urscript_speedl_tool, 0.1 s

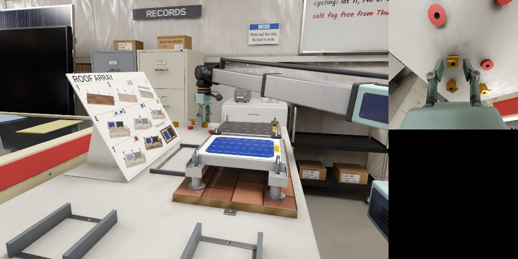R 47 249 1280, 0 100 0, -68 0 -73, 44. Base. Camera 1157, 0 22 98, 100 0 0

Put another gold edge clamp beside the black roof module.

speedl(in_tool([0.000, 0.000, 0.000, 0.00, 0.00, 0.00]), a=5)
rq_move(211)
set_base([0.000, 0.000, 0.00])
